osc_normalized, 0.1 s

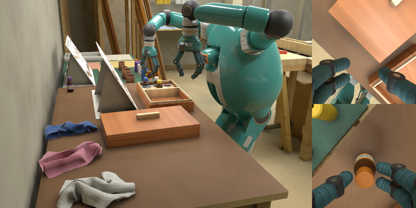R 410 -251 78, 0 -1 -100, -72 69 -1, 30, tips 0 -24 146, 12 23 146, -12 23 147. L 385 339 211, 1 -1 -100, 72 -70 1, 37, tips 0 28 146, 12 -26 147, -12 -26 147. Base. Camera 779 1414 502, -22 -91 -34, -97 24 0

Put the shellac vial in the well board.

[0.000, 0.000, 0.000, 0.000, 0.000, 0.000, 0.69, 0.000, 0.008, 0.000, 0.000, -0.008, 0.000, 0.000, 0.000, 0.000, 0.000, 0.000, 0.000, 0.000, 0.000, 0.000, 0.41, 0.000, 0.000, 0.000, 0.000, 0.000, 0.000, 0.000, 0.000, 0.000, 0.000, 0.000, 0.000]
